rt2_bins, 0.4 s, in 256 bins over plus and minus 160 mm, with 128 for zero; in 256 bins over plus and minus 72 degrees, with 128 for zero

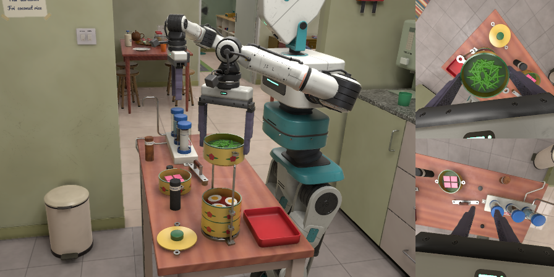R 500 -78 296, 0 0 -100, 0 -100 0, 50. L 466 394 274, 0 0 -100, 79 -62 0, 115. Base. Camera 800 1360 682, -27 -90 -36, -96 27 3

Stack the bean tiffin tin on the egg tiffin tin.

0 128 128 128 128 128 128 155 128 128 108 128 129 128 38 128 128 128
